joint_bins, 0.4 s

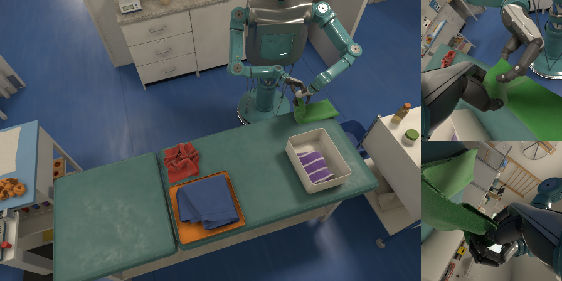R joints 56 10 -107 100 -48 -59 24, 434 127 871, 98 10 -18, -8 99 13, 0, tips 14 43 123, 21 57 126, 2 58 126. L joints 70 36 -72 91 86 -73 -48, 478 138 858, 2 19 -98, 9 98 19, 34, tips 15 -20 125, 21 -70 126, 4 -70 126. Torso joints 293. Base. Camera 1637 -316 2253, -54 -6 -84, -1 100 -7

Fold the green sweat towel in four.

128 128 128 128 128 128 128 0 128 128 128 128 128 128 128 128 128 124 134 132 133 127 135 141 50 129 119 126 128 135 126 128 132 127 128 128 128 128
